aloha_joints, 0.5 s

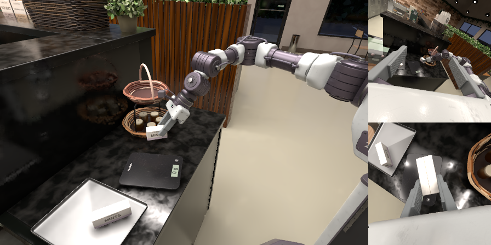R joints 96 77 -100 103 -52 -17 -66, 577 -469 146, 62 -3 -79, -6 -100 0, 32. L joints 106 60 -46 144 -46 -3 -30, 388 43 552, 48 -87 -7, -85 -49 18, 104. Torso joints 755. Camera 717 146 604, -30 -78 -55, -94 35 3
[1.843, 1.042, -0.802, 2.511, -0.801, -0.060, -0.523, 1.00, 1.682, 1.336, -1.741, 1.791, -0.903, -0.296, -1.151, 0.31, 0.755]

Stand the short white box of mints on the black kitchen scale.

[1.847, 1.041, -0.801, 2.514, -0.802, -0.060, -0.518, 1.00, 1.472, 1.124, -1.788, 1.658, -0.685, -0.425, -1.107, 0.30, 0.755]
